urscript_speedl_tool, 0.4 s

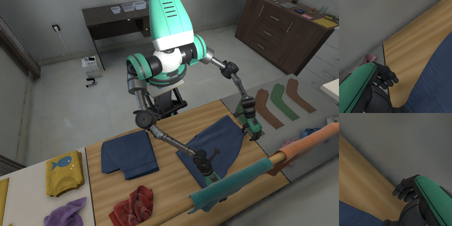R 249 882 178, 14 97 -19, 58 -24 -78, 52, tips 15 13 124, 21 80 125, 4 81 125, -13 81 122, -28 83 109. L 502 886 501, 1 100 -4, -51 4 86, 51, tips 15 -14 124, 21 -80 126, 4 -80 125, -12 -80 122, -27 -83 109. Base. Camera 1738, 1 80 61, 100 -1 0

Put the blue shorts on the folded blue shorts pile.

speedl(in_tool([0.060, -0.048, -0.074, 0.17, 0.06, -0.44]), a=5) # right
rq_move(90) # right
set_thumb([0.000, 0.000, 0.000]) # right
set_index([0.000, 0.000, 0.000]) # right
set_middle([0.000, 0.000, 0.000]) # right
set_ring([0.000, 0.000, 0.000]) # right
set_little([-0.001, 0.005, -0.003]) # right
speedl(in_tool([0.064, 0.067, -0.071, -0.07, 0.00, 0.53]), a=5) # left
rq_move(90) # left
set_thumb([0.000, 0.000, 0.000]) # left
set_index([0.000, 0.000, 0.000]) # left
set_middle([0.000, 0.000, 0.000]) # left
set_ring([0.000, 0.000, 0.000]) # left
set_little([0.000, 0.000, 0.000]) # left
set_base([0.000, 0.000, 0.000])
